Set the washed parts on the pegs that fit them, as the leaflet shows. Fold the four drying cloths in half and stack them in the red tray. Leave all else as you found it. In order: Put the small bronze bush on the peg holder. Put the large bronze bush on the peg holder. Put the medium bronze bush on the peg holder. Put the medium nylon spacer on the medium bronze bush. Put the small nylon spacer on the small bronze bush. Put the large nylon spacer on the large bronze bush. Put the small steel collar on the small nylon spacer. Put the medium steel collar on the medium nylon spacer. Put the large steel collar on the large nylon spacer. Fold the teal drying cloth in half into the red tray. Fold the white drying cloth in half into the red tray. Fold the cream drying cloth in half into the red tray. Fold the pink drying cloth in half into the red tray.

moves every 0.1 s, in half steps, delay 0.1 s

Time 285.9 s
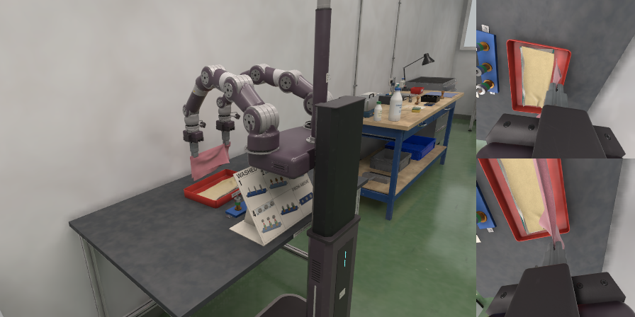C520 R479639676500600499423501564002e525543642 L440638632500600501423499564002e474538588

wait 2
R507500495 L505500495
R509502491 L507500491
R516504486 L514504484
R523506479 L521506479
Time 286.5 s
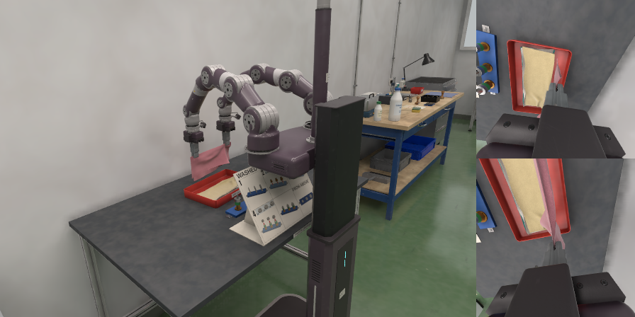C520 R479639676500600499423501564002e525542642 L441638631500600501423499564002e474537587

R528508474 L526510473
R531512470 L529510470
R531512470 L531512468
R533512470 L531512468
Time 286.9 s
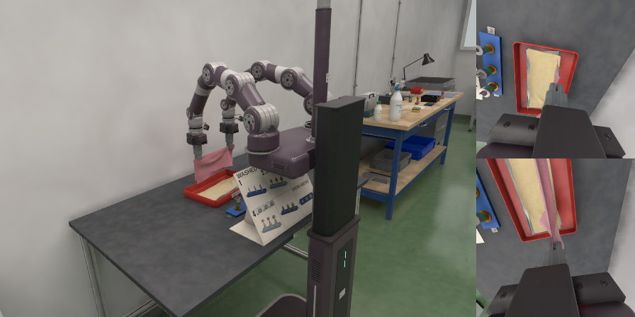C520 R484642671500600499423501564002e527538640 L446640627499600502423498564002e476534586

R533512470500498500500 L531512470
R533512470 L531512470498498500500
R535512471 L531512470
R535510471 L531510470
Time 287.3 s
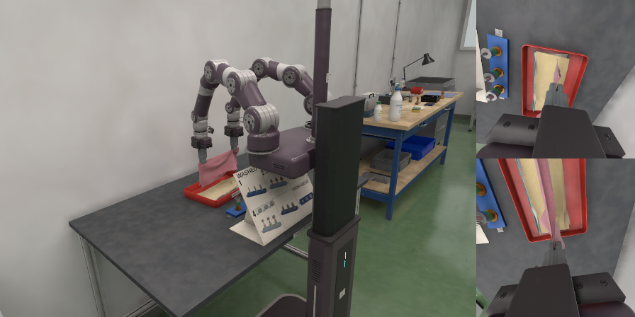C520 R490645665500600499423500564002e528535638 L452643621499600501423499564002e478532585

R533510470 L531510470
R535510471500500498500 L530508472
R534508473 L532508472
R534508473 L532508474
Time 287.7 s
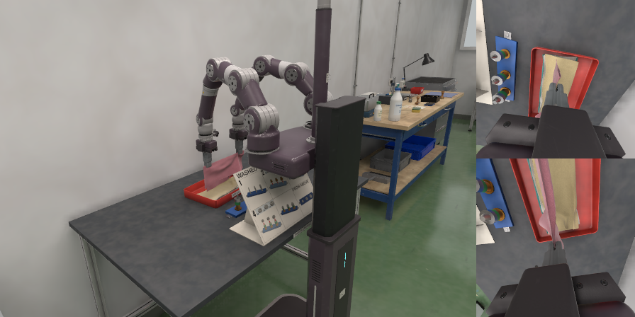C520 R497647659500600499423501564002e530532636 L458646615499600501423499564002e480530584

R534510473 L530510472
R534514473 L530512474
R530516476 L525516477
R523520483 L521520483
